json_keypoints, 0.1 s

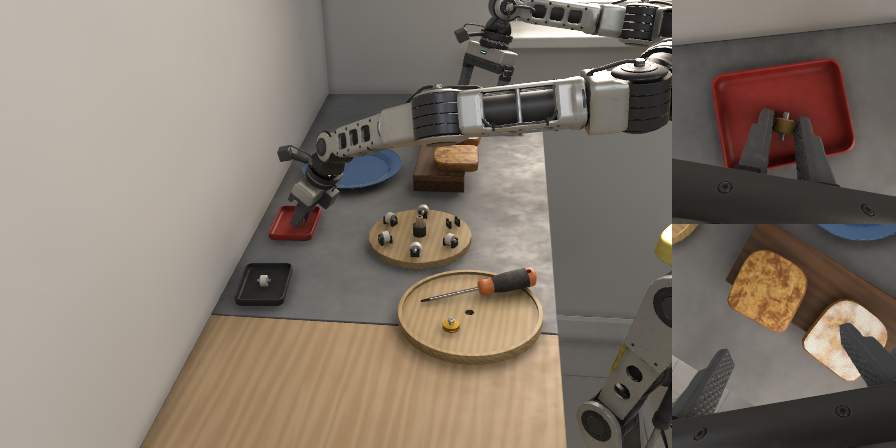R 545 26 1020, 4 34 -94, 99 -12 0, 100. L 620 476 883, 47 16 -87, 32 -95 0, 21. Base. Camera -562 1263 1686, 69 -52 -50, -63 -77 -7
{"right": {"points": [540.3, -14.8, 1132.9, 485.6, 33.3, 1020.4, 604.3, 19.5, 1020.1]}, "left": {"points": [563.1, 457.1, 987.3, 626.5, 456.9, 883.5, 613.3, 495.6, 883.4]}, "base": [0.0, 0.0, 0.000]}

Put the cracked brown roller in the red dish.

{"right": {"points": [540.4, -14.8, 1132.7, 485.5, 33.3, 1020.3, 604.3, 19.5, 1020.0]}, "left": {"points": [563.1, 456.5, 985.4, 625.9, 458.9, 881.5, 613.7, 493.5, 881.4]}}
